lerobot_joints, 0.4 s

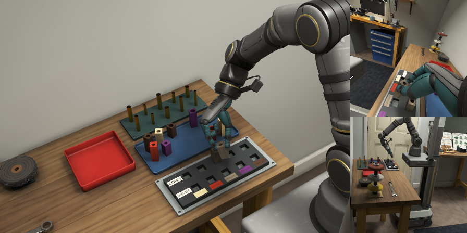R joints 3 25 2 111 42 73 -94, 355 111 928, -51 9 -86, 18 98 -1, 4, tips 23 27 104, 13 51 105, 6 37 53. Torso joints 540. Base. Camera -247 513 1673, 67 -33 -67, -50 -86 -8
{"j1.pos": 3.4, "j2.pos": 24.9, "j3.pos": 1.8, "j4.pos": 111.0, "j5.pos": 42.1, "j6.pos": 73.5, "j7.pos": -93.7, "grip.pos": 6, "thumb_x.pos": 23.5, "thumb_y.pos": 26.9, "thumb_z.pos": 104.1, "index_x.pos": 13.0, "index_y.pos": 50.6, "index_z.pos": 105.2, "middle_x.pos": 5.6, "middle_y.pos": 37.4, "middle_z.pos": 53.1, "t1.pos": 539.7, "forward.pos": 0.0, "left.pos": 0.0, "turn_left.pos": 0.0}

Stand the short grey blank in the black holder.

{"j1.pos": 4.1, "j2.pos": 30.3, "j3.pos": 2.2, "j4.pos": 113.1, "j5.pos": 41.6, "j6.pos": 69.0, "j7.pos": -100.0, "grip.pos": 0, "thumb_x.pos": 17.5, "thumb_y.pos": 44.9, "thumb_z.pos": 98.1, "index_x.pos": 16.0, "index_y.pos": 33.6, "index_z.pos": 98.2, "middle_x.pos": 5.6, "middle_y.pos": 37.4, "middle_z.pos": 53.1, "t1.pos": 539.7, "forward.pos": 0.1, "left.pos": 0.0, "turn_left.pos": 0.0}
